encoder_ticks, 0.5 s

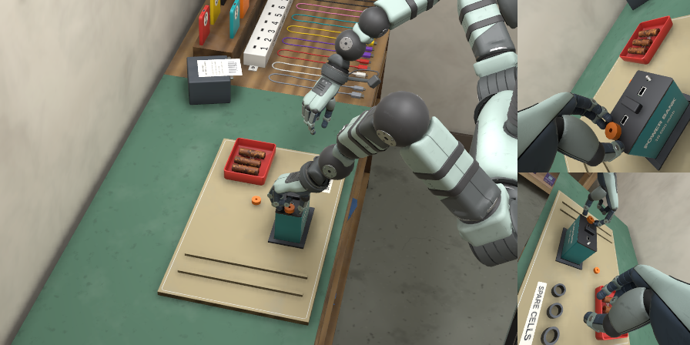R joints 148 48 26 118 22 -19 -75, 463 -196 998, -1 0 -100, 58 81 0, 13, tips 12 22 104, 13 57 106, 6 37 62, -8 34 55. L joints 141 4 36 120 29 11 3, 479 45 964, 0 -1 -100, -98 22 0, 27, tips 12 -20 104, 20 -60 105, 5 -60 105, -8 -33 56. Torso joints 722. Base. Camera 265 1357 2236, 16 -73 -66, -97 -23 2
3728,2597,2341,3386,2293,1836,1198,13,12,22,104,13,57,106,6,37,62,-8,34,55,3656,2090,2463,3415,2376,2175,2081,27,12,-20,104,20,-60,105,5,-60,105,-8,-33,56,722,0,0,2048

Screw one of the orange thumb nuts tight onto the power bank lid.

3727,2596,2343,3386,2293,1835,1200,12,13,22,104,13,57,105,6,36,62,-8,34,55,3587,1872,2574,3195,2776,1850,2699,27,12,-20,104,20,-60,105,5,-59,105,-8,-33,56,722,0,0,2048
